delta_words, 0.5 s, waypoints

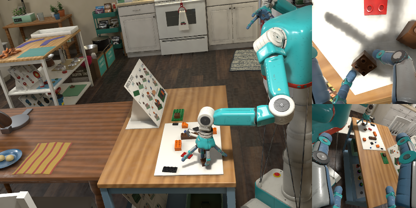R 515 494 1808, -49 48 -73, -70 27 66, 126, tips 0 -73 123, 72 0 123, 0 72 123, -72 0 123. L 93 882 1156, -12 99 -2, -15 0 99, 44, tips 0 28 123, 96 0 108, 0 -29 123, -96 0 109. Base. Camera 912, -6 45 89, 99 14 0

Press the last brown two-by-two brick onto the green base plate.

R right 0 L right 1 down 3 near 1 tipaway 0 close 8t500496500i500500500m500505500r500500499 B500500500
